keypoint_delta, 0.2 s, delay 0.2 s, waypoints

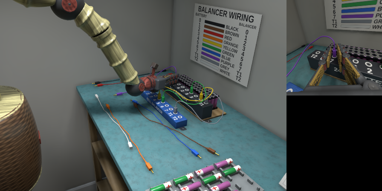R 149 475 1134, 67 15 73, 74 -2 -67, 19. Base. Camera 576, 0 45 89, 100 0 0

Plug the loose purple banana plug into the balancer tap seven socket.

R487489485485500514516499485 B500500500
